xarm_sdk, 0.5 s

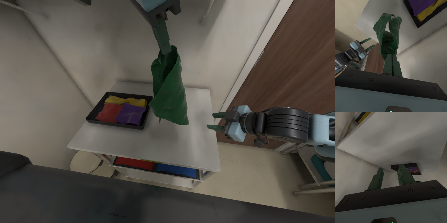R 462 -132 149, 47 55 -69, -88 39 -28, 45. L 445 58 422, 33 -20 -92, 81 57 17, 2. Base. Head 8 50. Camera 176 11 518, 64 9 -76, 15 -99 0
right.set_servo_cartesian([462.0, -132.2, 148.9, -158.0, 42.1, -99.0])
right.set_gripper_position(349)
left.set_servo_cartesian([444.9, 57.9, 422.5, 169.8, 20.5, 121.3])
left.set_gripper_position(13)
base.move(0.0, 0.0, 0.0)
head.move(8.4, 49.6)

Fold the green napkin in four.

right.set_servo_cartesian([459.5, -105.5, 147.1, -158.7, 56.4, -100.0])
right.set_gripper_position(326)
left.set_servo_cartesian([440.5, 61.3, 433.4, 169.8, 20.6, 130.2])
left.set_gripper_position(7)
base.move(0.0, -0.1, 0.0)
